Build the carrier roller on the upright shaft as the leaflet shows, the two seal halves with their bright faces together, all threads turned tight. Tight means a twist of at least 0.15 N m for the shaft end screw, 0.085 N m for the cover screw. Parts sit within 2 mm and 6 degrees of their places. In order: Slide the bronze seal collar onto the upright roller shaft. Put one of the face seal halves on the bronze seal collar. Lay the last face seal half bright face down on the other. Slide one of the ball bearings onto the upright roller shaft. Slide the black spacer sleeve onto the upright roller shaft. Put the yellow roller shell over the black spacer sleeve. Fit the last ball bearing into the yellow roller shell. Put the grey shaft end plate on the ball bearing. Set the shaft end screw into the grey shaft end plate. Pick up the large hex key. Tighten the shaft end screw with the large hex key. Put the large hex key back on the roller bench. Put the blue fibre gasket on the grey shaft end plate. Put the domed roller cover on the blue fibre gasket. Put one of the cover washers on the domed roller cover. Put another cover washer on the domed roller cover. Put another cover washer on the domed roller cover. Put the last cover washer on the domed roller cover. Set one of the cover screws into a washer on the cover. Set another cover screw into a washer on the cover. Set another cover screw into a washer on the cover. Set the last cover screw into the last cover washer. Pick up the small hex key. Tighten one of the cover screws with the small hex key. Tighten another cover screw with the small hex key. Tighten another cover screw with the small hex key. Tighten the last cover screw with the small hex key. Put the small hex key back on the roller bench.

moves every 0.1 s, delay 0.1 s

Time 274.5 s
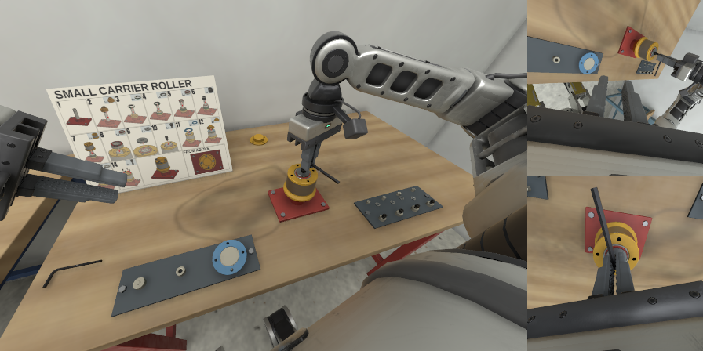C543 R529564332500600500422500437005e598525319 L453542294563571532563429532022e380518217

hold
R498501499500523500500
R497501499500546500500
R496501499500555500500
R496501500500556500500e498497502
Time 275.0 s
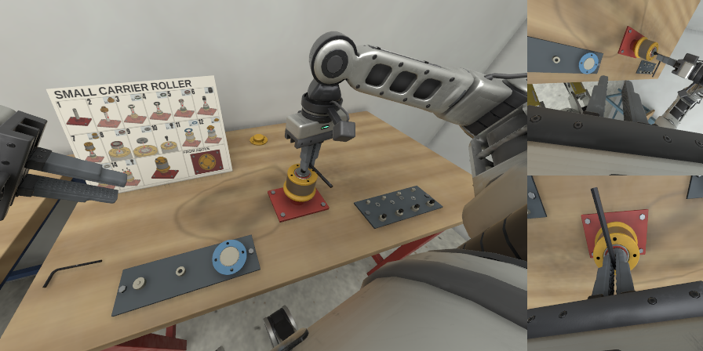C543 R528565332500600500403500475005e597525319 L453542294563571532563429532022e380518217

R496501501500556500500e498496502 Le500497499
R496501502500556500500e497497502
R496501502500556500500
R497501503500556500500
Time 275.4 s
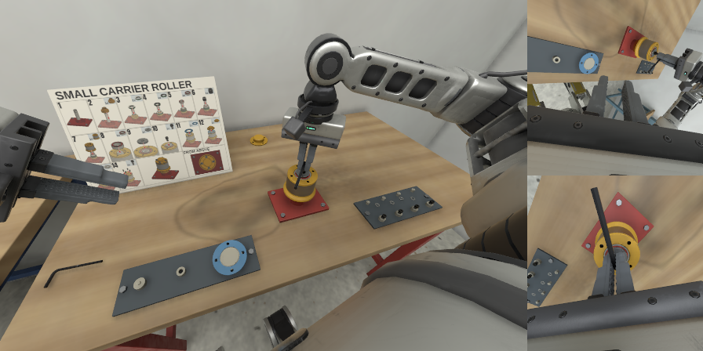C543 R527565332500600500416500555005e596524320 L453542294563571532563429532022e380517217

R497501504501556500500
R498501504501556500500
R499501504500555500500
R500501504500555500500e499497500
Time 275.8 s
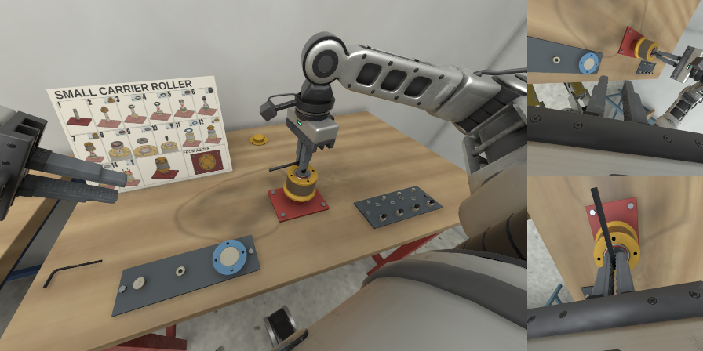C543 R526565333500600500484500599005e595525321 L453542294563571532563429532022e380517217

R500501504501556500500e502496499
R501501504501556500500e501496499
R502501504500556500500
R503501503500556500500
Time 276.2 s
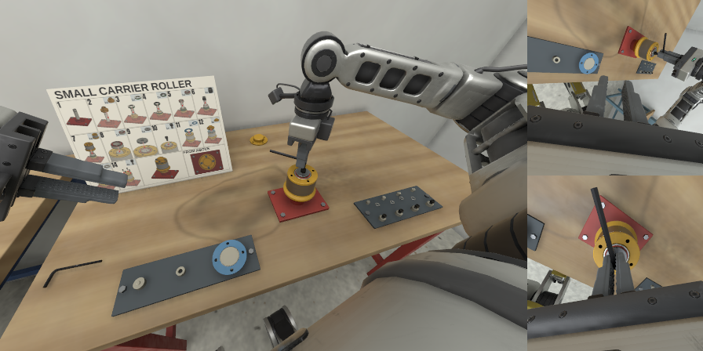C543 R526565335501600500561499579005e595523321 L453542294563571532563429532022e380517217

R503501502500556500500
R503501502500556500500
R504501501500556500500
R504501500501552500500
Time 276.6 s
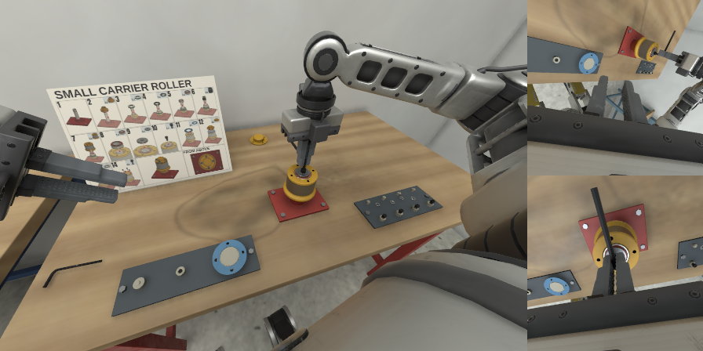C543 R528565336500600500600500508005e596523320 L453542294563571532563429532022e380517217

R502501500501533500500
R501501500500512500500
hold
hold
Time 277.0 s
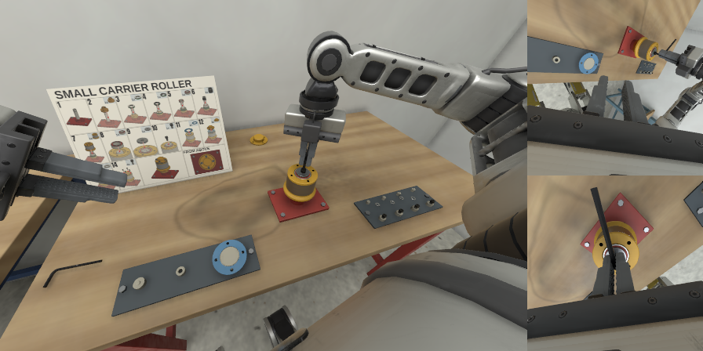C543 R528565335500600500595500468005e597524319 L453542294563571532563429532022e380517217

R501500500500510500506
R501500500500521500500
R502500499500525500500e502497498
R501500499500525500500
